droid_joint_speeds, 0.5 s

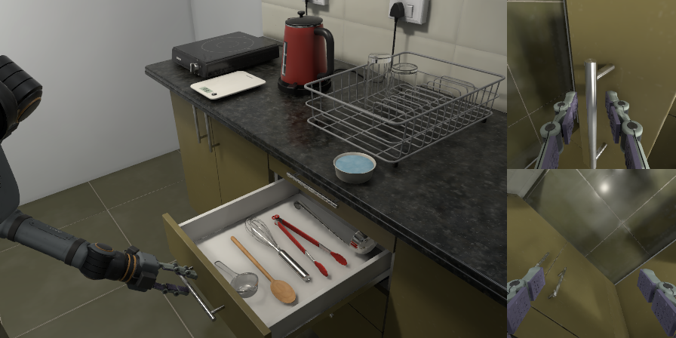R joints 52 0 55 0 -107 0, 640 -217 252, 0 0 -100, 0 100 0, 106. L joints -47 -2 110 -59 -28 -7, 300 302 36, 66 41 -63, 45 45 77, 35. Torso joints 617. Camera 666 -417 837, -19 83 -53, 98 19 -7

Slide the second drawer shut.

[0.00, 0.00, 0.00, 0.00, 0.00, 0.00, 0.00, 0.01, -0.01, 0.00, 0.00, 0.00, -0.01, 1.00, 0.000]
